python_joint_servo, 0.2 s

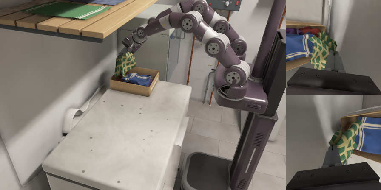R joints -9 47 -6 78 8 19 -91, 704 -83 246, 65 14 -74, -75 0 -66, 2. L joints -14 45 1 70 2 20 -82, 703 28 247, 65 -18 -74, 75 0 66, 4. Torso joints 737. Base. Camera 175 1255 812, 26 -80 -54, -95 -32 2
right.servo_j([-0.149, 0.824, -0.103, 1.356, 0.133, 0.332, -1.587])
right.gripper.move(0.002)
left.servo_j([-0.242, 0.792, 0.024, 1.228, 0.041, 0.351, -1.433])
left.gripper.move(0.004)
torso.move(0.737)
base.move(0.000, 0.000, 0.000)

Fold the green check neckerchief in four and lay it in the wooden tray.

right.servo_j([-0.149, 0.824, -0.103, 1.357, 0.133, 0.330, -1.588])
right.gripper.move(0.000)
left.servo_j([-0.242, 0.791, 0.025, 1.229, 0.040, 0.350, -1.432])
left.gripper.move(0.006)
